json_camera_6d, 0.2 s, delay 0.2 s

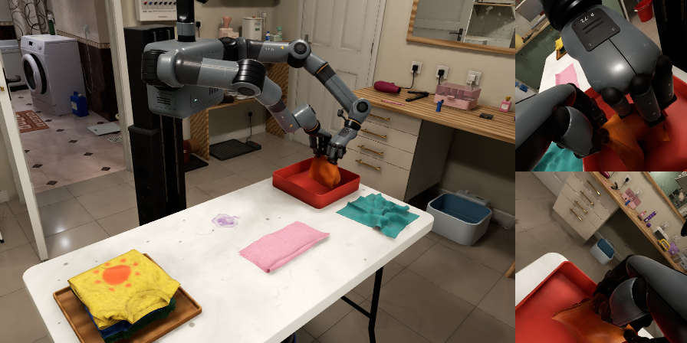R 249 -70 1591, 6 92 39, 72 -32 62, 0, tips 17 45 121, 25 59 124, 6 56 124, -14 42 57. L 307 -46 1542, -3 88 48, 72 -32 61, 0, tips 18 -44 120, 25 -60 124, 6 -59 123, -14 -43 56. Base. Camera 735, 4 -90 -43
{"right": {"position": [0.249, -0.070, 1.591], "rotation": [-0.690, -0.245, 0.681, 0.721, -0.316, 0.617], "gripper": 0.000, "thumb": [0.017, 0.045, 0.121], "index": [0.025, 0.059, 0.124], "middle": [0.006, 0.056, 0.124], "ring": [-0.014, 0.042, 0.057]}, "left": {"position": [0.307, -0.046, 1.542], "rotation": [-0.690, -0.365, 0.625, 0.724, -0.317, 0.613], "gripper": 0.000, "thumb": [0.018, -0.044, 0.120], "index": [0.025, -0.060, 0.124], "middle": [0.006, -0.059, 0.123], "ring": [-0.014, -0.043, 0.056]}, "base": [0.000, 0.000, 0.000]}

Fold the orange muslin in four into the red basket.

{"right": {"position": [0.240, -0.051, 1.592], "rotation": [-0.687, -0.243, 0.685, 0.720, -0.352, 0.598], "gripper": 0.000, "thumb": [0.019, 0.057, 0.116], "index": [0.024, 0.049, 0.121], "middle": [0.006, 0.050, 0.120], "ring": [-0.013, 0.042, 0.057]}, "left": {"position": [0.297, -0.027, 1.541], "rotation": [-0.691, -0.364, 0.625, 0.723, -0.353, 0.594], "gripper": 0.000, "thumb": [0.019, -0.054, 0.116], "index": [0.024, -0.052, 0.121], "middle": [0.006, -0.053, 0.120], "ring": [-0.013, -0.043, 0.056]}, "base": [0.000, 0.000, 0.000]}
